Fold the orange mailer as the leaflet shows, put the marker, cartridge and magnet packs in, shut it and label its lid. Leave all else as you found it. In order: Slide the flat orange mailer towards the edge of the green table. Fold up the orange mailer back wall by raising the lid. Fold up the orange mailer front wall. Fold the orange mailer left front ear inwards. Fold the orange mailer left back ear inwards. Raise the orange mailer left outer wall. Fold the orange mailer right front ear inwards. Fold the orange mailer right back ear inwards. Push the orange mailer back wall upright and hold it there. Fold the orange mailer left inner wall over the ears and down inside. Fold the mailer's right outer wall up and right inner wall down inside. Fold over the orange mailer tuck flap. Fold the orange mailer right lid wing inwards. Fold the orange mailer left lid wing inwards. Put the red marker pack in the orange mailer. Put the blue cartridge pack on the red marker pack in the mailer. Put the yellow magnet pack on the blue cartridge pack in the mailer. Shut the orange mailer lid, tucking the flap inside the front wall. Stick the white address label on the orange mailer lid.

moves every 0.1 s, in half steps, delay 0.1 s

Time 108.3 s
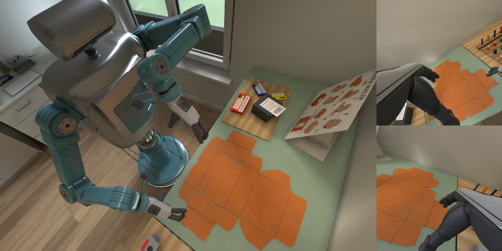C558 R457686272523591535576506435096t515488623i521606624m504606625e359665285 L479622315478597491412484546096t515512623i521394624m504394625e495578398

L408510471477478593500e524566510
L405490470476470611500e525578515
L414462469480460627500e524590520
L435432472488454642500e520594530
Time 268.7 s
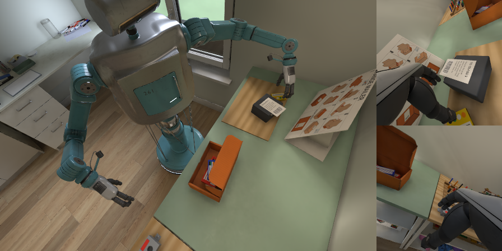C558 R407678282520597509569492428083t515498625i521596626m504596625e339658348 L603690414495600502487498599076t515499624i521408625m504407625e545631472

L522564555499518493500
L513564534499514496500
L506542516
hold
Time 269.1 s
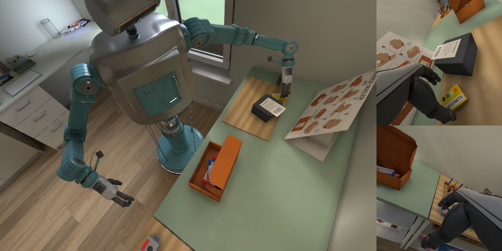C558 R407678282520597509569492428083t515498625i521596626m504596625e339658348 L608703424499600500499500600076t515499624i521408625m504407625e546636467

L501500502502500499500
hold
L500500500
L500508497500502500500
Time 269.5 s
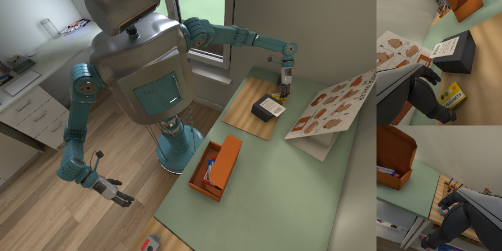C558 R407678282520597509569492428083t515498625i521596626m504596625e339658348 L608704424500600500499500600076t515499624i521408625m504407625e546637466

L503520495500506500500
L505530493499508498500
L503536495
L500538497500502500500
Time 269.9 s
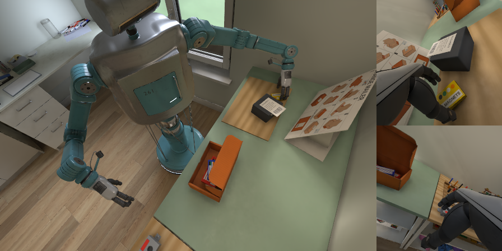C558 R407678282520597509569492428083t515498625i521596626m504596625e339658348 L608708423500600500503500600076t515499624i521408625m504407625e547638463

L500538500
L500530500
hold
L500504500
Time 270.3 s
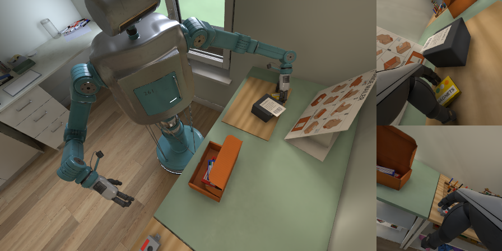C558 R407678282520597509569492428083t515498625i521596626m504596625e339658348 L608715423500600500504500600076t515499624i521408625m504407625e548642458

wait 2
Lt500494500i500506500m500505500
hold
Li500506500
Lt500495500i500506500m500505500
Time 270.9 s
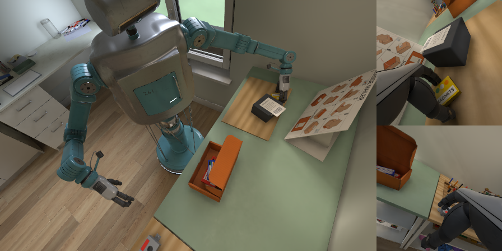C558 R407678282520597509569492428083t515498625i521596626m504596625e339658348 L608715423500600499504501600069t515495624i521413625m504409625e548642458

Lt500495500i500505500m500505500
Lt500495500i500505500m500505500
Lt500495500i500505500m500505500
Lt500495500i500505500m500505500
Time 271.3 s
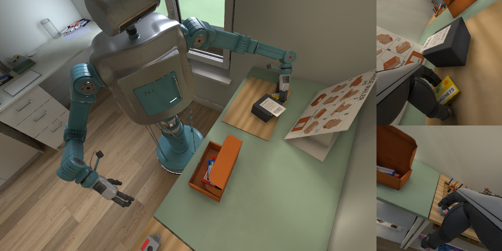C558 R407678282520597509569492428083t515498625i521596626m504596625e339658348 L608715423500600500504500600060t515491624i521418625m504414625e548642458

Lt500495500i500505500m500505500
Lt500495500i500505500m500505500
Lt500495500i500505500m500505500
Li500505500m500505500
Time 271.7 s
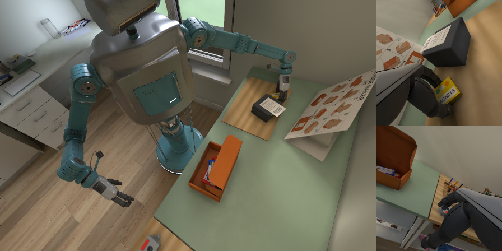C558 R407678282520597509569492428083t515498625i521596626m504596625e339658348 L608715423500600500504500600052t515487624i521422625m504420625e548642458

Lt500501500i501500500m500505500
Lt500497500i500502500m499500500
Lt500492499i500505499m500501499
Lt501486499i500508499m500502500
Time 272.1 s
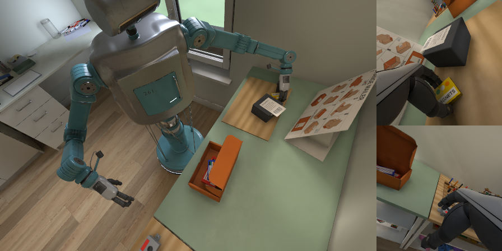C558 R407678282520597509569492428083t515498625i521596626m504596625e339658348 L608715423500600500504500600050t515488624i521422626m504423625e548642458

L500494500t501486498i500509498m500504499
L500482500t501486498i500510499m500505499
L499464498503500500500m500506499e499476530
L496446498501502502500
